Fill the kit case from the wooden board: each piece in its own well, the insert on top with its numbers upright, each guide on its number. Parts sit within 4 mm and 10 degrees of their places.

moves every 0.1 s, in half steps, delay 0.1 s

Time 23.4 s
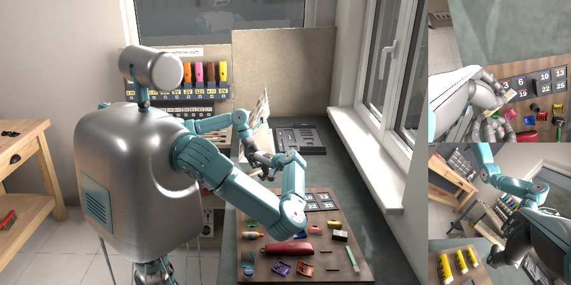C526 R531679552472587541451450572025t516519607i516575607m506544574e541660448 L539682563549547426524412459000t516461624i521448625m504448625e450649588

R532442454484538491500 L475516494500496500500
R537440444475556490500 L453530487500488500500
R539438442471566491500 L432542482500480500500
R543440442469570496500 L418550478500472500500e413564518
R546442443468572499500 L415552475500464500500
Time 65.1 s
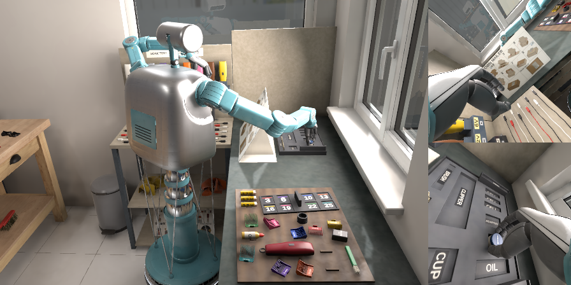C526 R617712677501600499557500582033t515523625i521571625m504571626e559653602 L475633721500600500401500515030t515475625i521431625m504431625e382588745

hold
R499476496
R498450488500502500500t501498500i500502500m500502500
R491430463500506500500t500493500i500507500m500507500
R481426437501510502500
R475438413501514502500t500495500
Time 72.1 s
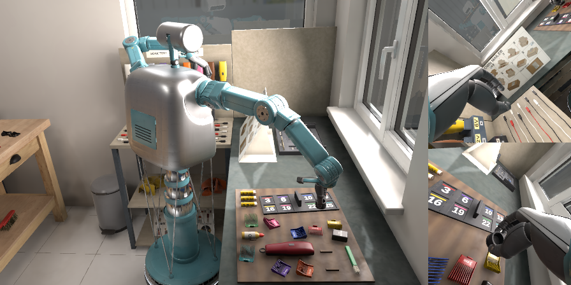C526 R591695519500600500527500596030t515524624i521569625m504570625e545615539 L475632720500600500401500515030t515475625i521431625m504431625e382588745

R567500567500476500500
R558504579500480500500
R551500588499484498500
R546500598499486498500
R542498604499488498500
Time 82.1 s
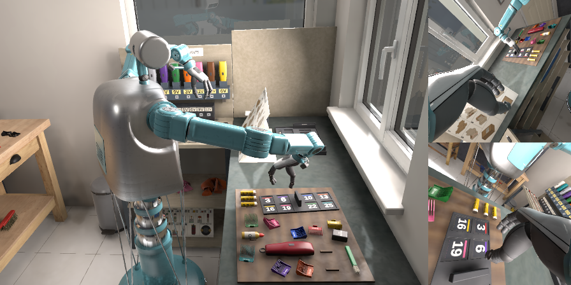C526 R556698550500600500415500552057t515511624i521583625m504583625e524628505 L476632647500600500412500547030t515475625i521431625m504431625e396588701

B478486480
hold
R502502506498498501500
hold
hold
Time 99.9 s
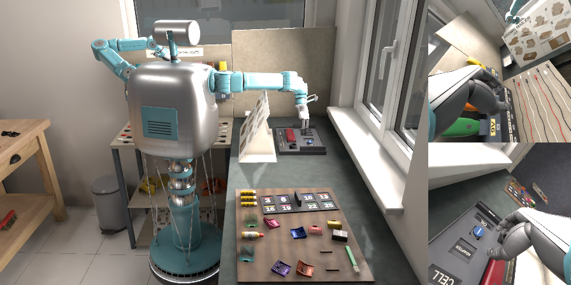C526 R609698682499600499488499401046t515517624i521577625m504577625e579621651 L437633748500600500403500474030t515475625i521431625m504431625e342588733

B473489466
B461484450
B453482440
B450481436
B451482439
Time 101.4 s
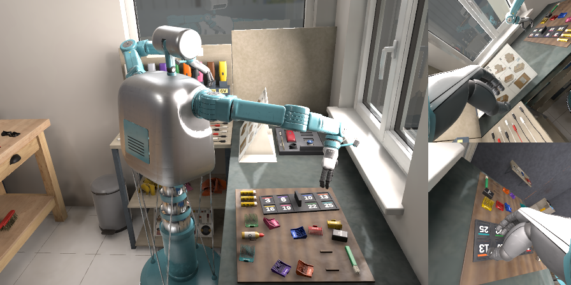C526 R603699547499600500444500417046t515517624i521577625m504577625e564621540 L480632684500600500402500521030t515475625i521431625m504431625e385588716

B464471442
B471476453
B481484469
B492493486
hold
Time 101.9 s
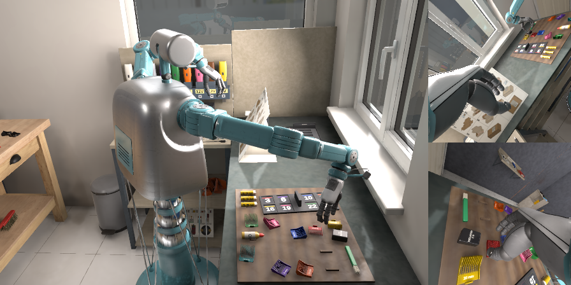C526 R589699498499600501431500428046t515517624i521577625m504577625e546621493 L492632655500600500407500537030t515476625i521431625m504431625e407588701

hold
hold
hold
hold
hold
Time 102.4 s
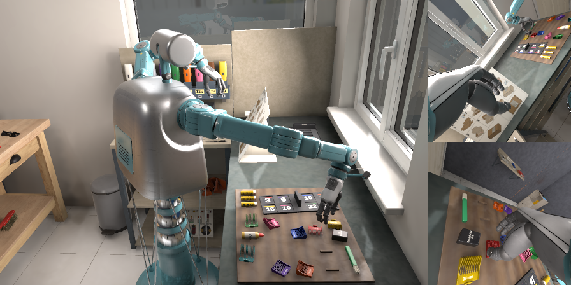C526 R589698499499600500431500428046t515517624i521577625m504577625e547621494 L492632656500600500407500537030t515476625i521431625m504431625e407588701

R516500492500484500500
R531502480500466500500
R544512469500450500500
R545524467499442498500
R532534476499458498500
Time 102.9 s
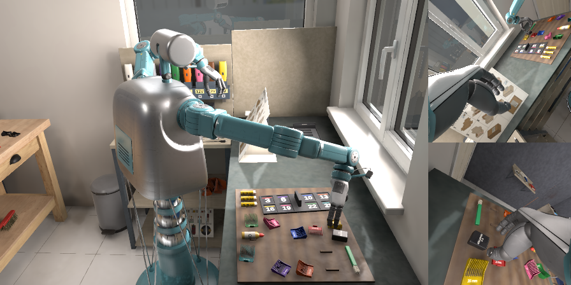C526 R596700495499600500452500412046t515517624i521577625m504577625e547622495 L492633656500600500407500537030t515476625i521431625m504431625e407588701

R513538489
R503526497500496500500
hold
R500502500
hold
hold
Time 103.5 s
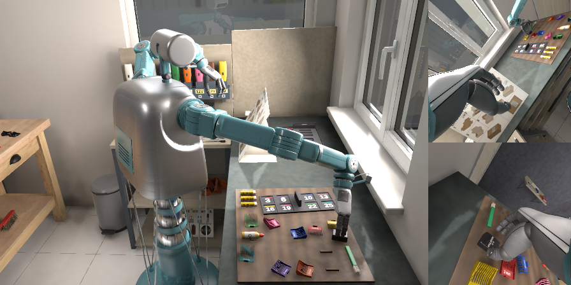C526 R599706493500600500465500406046t515517624i521577625m504577625e547624496 L492633656500600500407500537030t515476625i521431625m504431625e407588701

hold
hold
R501498502
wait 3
R500516500500498500500
R500530500
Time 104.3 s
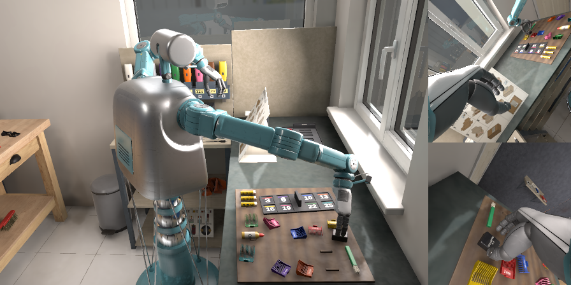C526 R599706493500600500465500407046t515517624i521577625m504577625e548624496 L492633656500600500407500537030t515476625i521431625m504431625e407588701

R500534500
R501530502
R500518500
hold
hold
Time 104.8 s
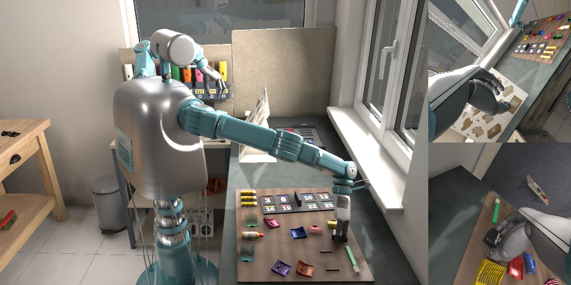C526 R599713493499600500465500406046t515517624i521577625m504577625e548628499 L492633656500600500407500537030t515475625i521431625m504431625e407588701

Rt500503500i500497500m500497500
Rt500505500i500495500m500495500
Ri500495500m500495500
Rt500504500i500495500m500495500
Rt500504500i500495500m500495500
Ri500495500m500495500
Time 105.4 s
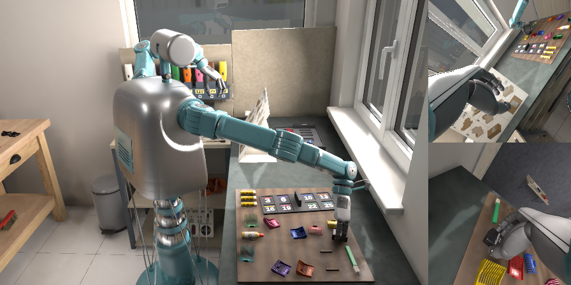C526 R599713493500600500465500406034t515522624i521571625m504571626e548628499 L492633656500600500407500537030t515476625i521431625m504431625e407588701

Rt500501500i500499500m500499500
Rt500506499i500497499m500499499
R500502500t501512497i500494498m500497498
Rt501513497i500493498
Rt501513497i500492498m500495498
Rm500495499
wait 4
R500476500
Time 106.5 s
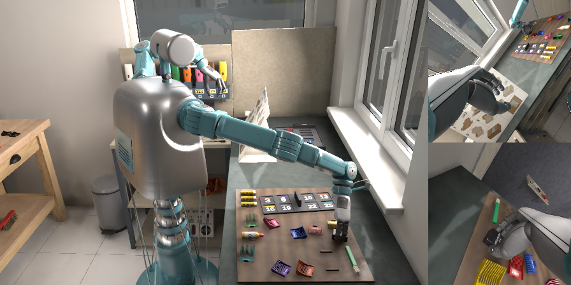C526 R599713493500600500465500406031t515523624i522569625m504570625e548628499 L492633656500600500407500537030t515476625i521431625m504431625e407588701

R497450503499504498500
R483426517501520497500
R466420536500542500500
R446440556501566502500
R432466571501584502500
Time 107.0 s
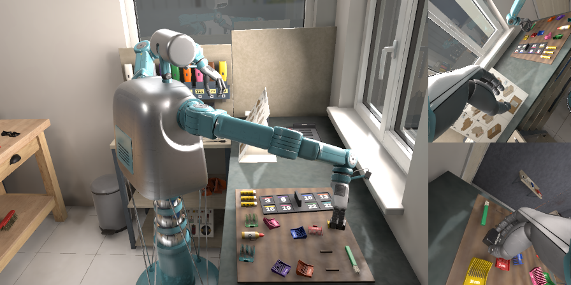C526 R594698498501600500447500415031t515523624i522569625m504570625e547621494 L492632656500600500407500537030t515476625i521431625m504431625e407588701

R432486576501592502500e504498505
R442496576501594502500
R460500572501596502500
R476502568501596502500
R495502563501596502500
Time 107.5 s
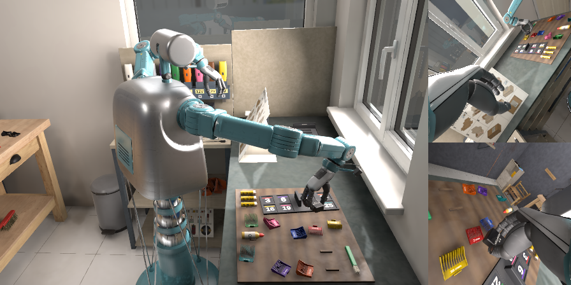C526 R580695516500600500402500481031t515523624i522569625m504570625e547622494 L492633656500600500407500537030t515476625i521431625m504431625e407588701

R512502557501596502500
R532502552500596500500
R547502549502596499500
R563500545502594499500
R572500540502590499500
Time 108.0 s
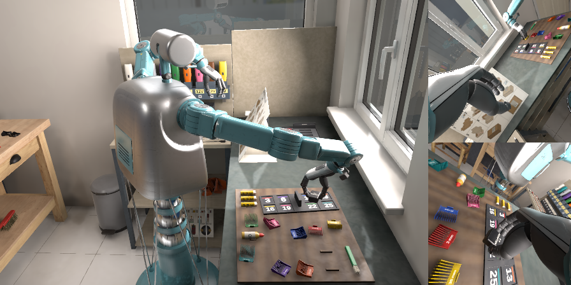C526 R587695531500600500421500562031t515523624i522569625m504570625e547625496 L492633656500600500407500537030t515475625i521431625m504431625e407588701

R567500533502576499500
R554502521500556500500
R531502510499530498500
R512500504
hold
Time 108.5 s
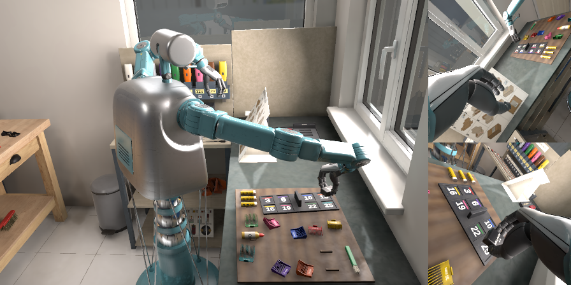C526 R599696537500600500461500592031t515523624i522569625m504570625e548626498 L492633656500600500407500537030t515476625i521431625m504431625e407588701

hold
hold
B503503505
B511511518
B520521536
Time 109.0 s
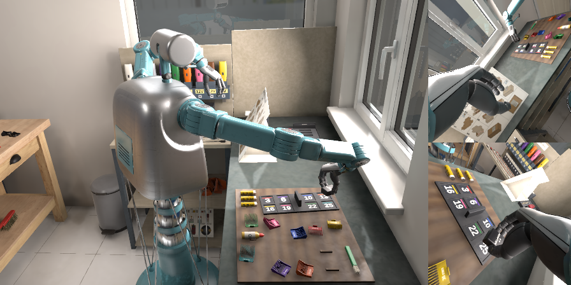C526 R601695542500600501459500591031t515523624i522569625m504570625e550626503 L490632659500600501406500535030t515475625i521431625m504431625e404588703

B528529551
B532534559
B533535559
B529530551
B521521537
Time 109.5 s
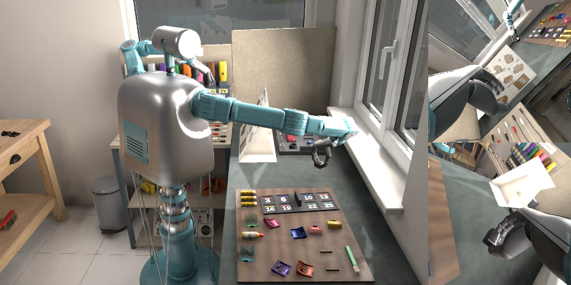C526 R606695596500600500443500582031t515523624i522569625m504570625e563626542 L476633690500600500401500517030t515476625i521431625m504431625e386588715

B510511519
B506505511
B513508520
B527516538
B538524553
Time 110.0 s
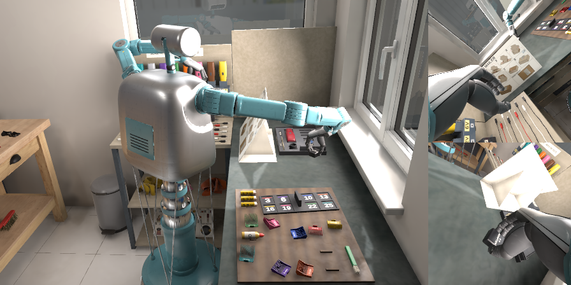C526 R607695625500600501434500575031t515523624i522569625m504570625e570626574 L467632704500600501400500506030t515476625i521431625m504431625e372588722

B542528559
B540527557
B533521547
B521513531
B508505512
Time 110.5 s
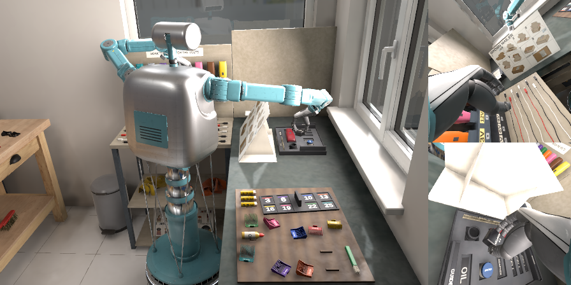C526 R602695678500600500422500562031t515523624i522569625m504570625e575626616 L450633731500600500401500488030t515476625i521431625m504431625e355588729

hold
hold
hold
hold
hold
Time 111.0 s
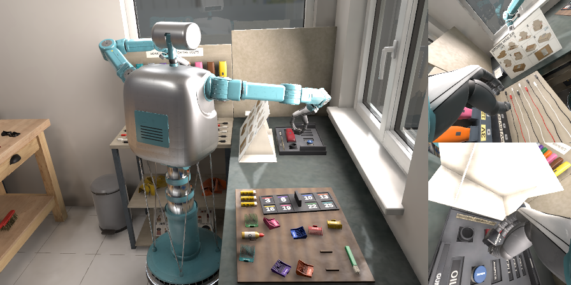C526 R602695680500600500421500561031t515523624i522569625m504570625e576626621 L450633732500600500401500488030t515476625i521431625m504431625e353588730

hold
hold
R500500500
hold
hold
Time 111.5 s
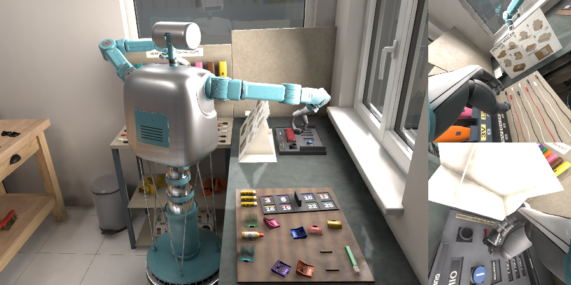C526 R602695680500600500421500561031t515523624i522569625m504570625e576626621 L449633732500600500401500488030t515476625i521431625m504431625e353588730

R505498509500512500500
R515498524500528500500
R528498547502550499500
R540500571501570497500
R548502563501582497500
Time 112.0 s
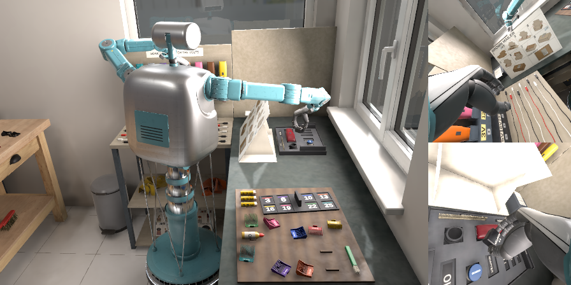C526 R606695687501600500440500580031t515523624i522569625m504570625e575626622 L449633732500600500401500488030t515476625i521431625m504431625e353588730

R550504533501588497500
R547524500501582497500
R540552486503568497500
R525566487501544497500
R512560492500520500500
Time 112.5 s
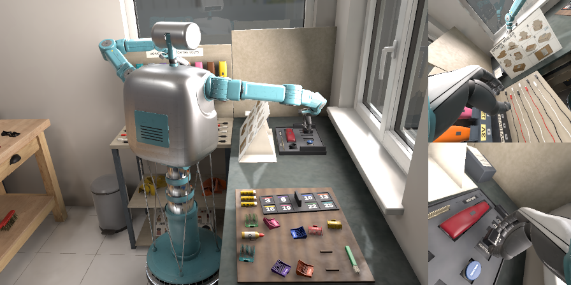C526 R618704691502600500506500600031t515523624i522569625m504570625e576627618 L450633732500600500401500488030t515476625i521431625m504431625e353588730

R501540497500506500500
R499518498
hold
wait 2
R500500500
R502502499
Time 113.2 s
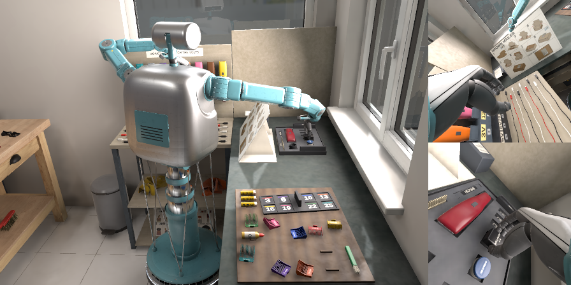C526 R618709691502600500509500600031t515523624i522569625m504570625e575630619 L450633732500600500401500488030t515476625i521431625m504431625e353588730

R502504499
R500506500
R500508500
R500508500
R500508500
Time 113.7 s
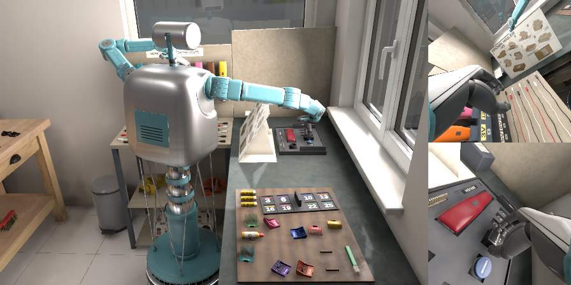C526 R618711691502600500509500600031t515523624i522569625m504570625e575631620 L449633732500600500401500488030t515476625i521431625m504431625e353588730

R500506500
R500504500
R500502500
hold
hold
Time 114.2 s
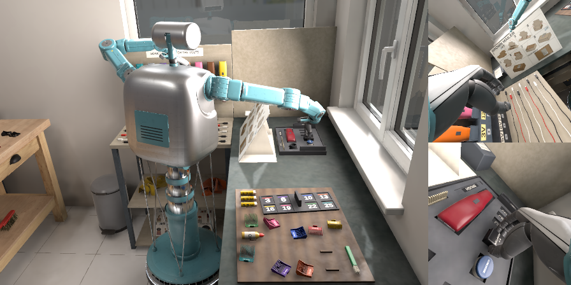C526 R618712691502600500509500600031t515523624i522569625m504570625e574632620 L449633732500600500401500488030t515476625i521431625m504431625e353588730

Rt501512498i499492499
Rt500506499i499496499m500497499
Rt500499500i501500500m500501500
Ri501501500
Rt500499500i500502500m500502500
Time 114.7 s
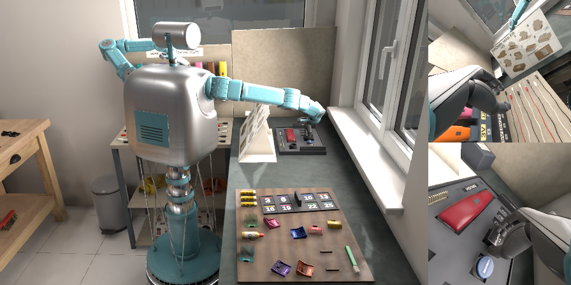C526 R618712691502600500509500600034t515521624i522570625m504570625e574632620 L449633732500600500401500488030t515475625i521431625m504431625e353588730

Rt500499500i500502500m500502500
hold
hold
Ri500501500m500501500
Rm500501500
Ri499501500
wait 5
R499500498
hold
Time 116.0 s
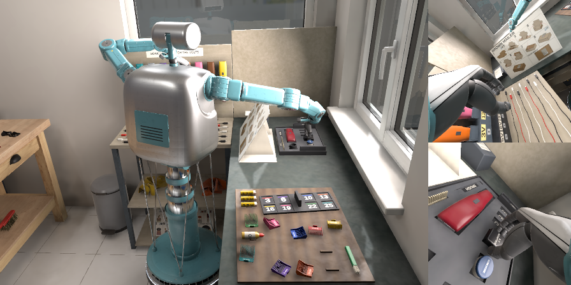C526 R618712691502600500509500600038t515520624i521573625m504573626e574632620 L449633732500600500401500488030t515476625i521431625m504431625e353588730

hold
R500498500
R500482500
R500462500t500497500i500503500m500503500
R503440501t500491500i500509500m500508500
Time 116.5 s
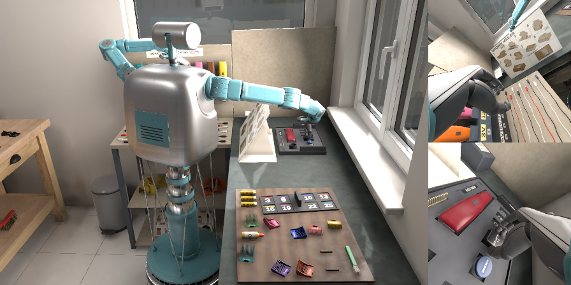C526 R618708690502600500509500600039t515520624i521574625m504574626e575629619 L450633732500600500401500488030t515476625i521431625m504431625e353588730

R502428506t500486500i500514500m500513500
R505438513t500483500i500516500m500516500
R507460519500502500500t500483500i500516500m500517500
R505482513i500511500
R502494506
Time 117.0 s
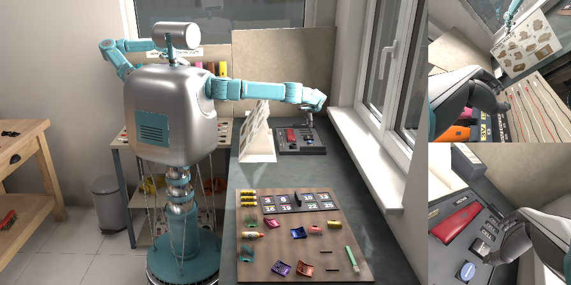C526 R619696693502600500509500600080t515499624i521595626m504594626e576623617 L449633732500600500401500488030t515476625i521431625m504431625e353588730

hold
hold
hold
B497500496
B488501483
B476503465
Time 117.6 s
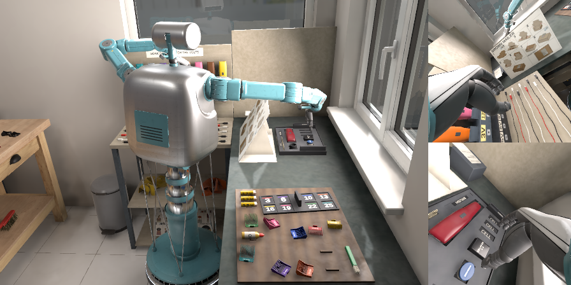C526 R620696689502600499511500599087t515496624i521598625m504598626e575623613 L451633731500600500401500490030t515475625i521431625m504431625e354588730

B465505450
B459507440
B457507437
B460506441
B466505451
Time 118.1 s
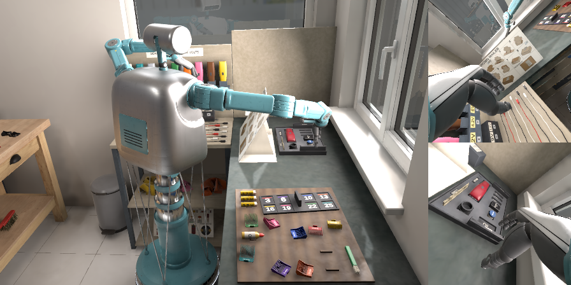C526 R615695638502600499530500595087t515496624i521598625m504598626e559623578 L457632711500600500400500509030t515475625i521431625m504431625e362588730

B477504466
B489502484
B493499490
B486497479
B474495461
